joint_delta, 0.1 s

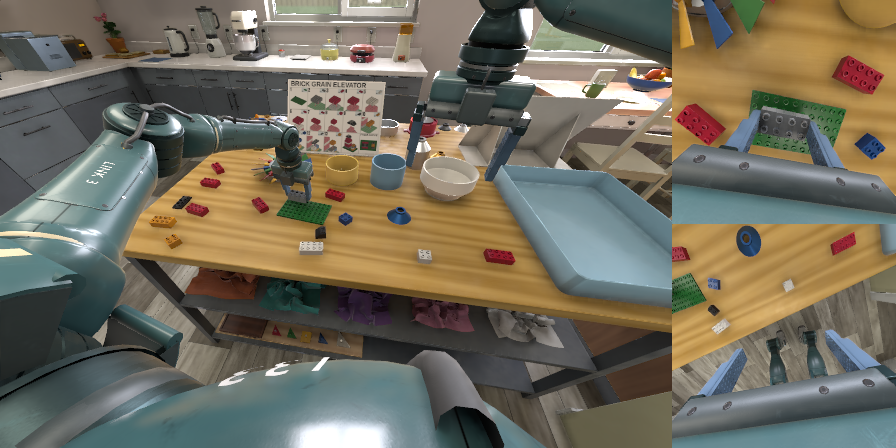R joints 111 11 -86 73 107 -103 65, 480 -16 1115, 0 0 -100, 0 -100 0, 110. L joints 95 38 -121 55 106 -61 18, 623 367 855, 17 2 -98, 7 -100 -1, 62. Torso joints 367. Base. Head 22 44. Camera 106 30 1299, 67 27 -69, 37 -93 0

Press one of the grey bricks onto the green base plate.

R500499500499500500500500 L483496506479507500488490
